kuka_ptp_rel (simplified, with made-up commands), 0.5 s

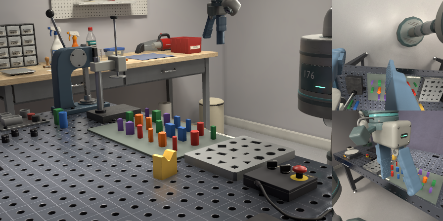R joints 54 26 120 0 34 -54, 297 -370 289, 0 0 -100, 0 100 0, 90. Torso joints 404. Base. Camera 1207 1059 425, -41 -88 -24, -90 43 -4

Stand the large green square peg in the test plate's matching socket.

PTP_REL {A1 0.34, A2 -0.84, A3 1.06, A4 0.20, A5 -0.48, A6 -0.51}
SET_base({forward 60.0, left -30.6, turn_left 0.00})
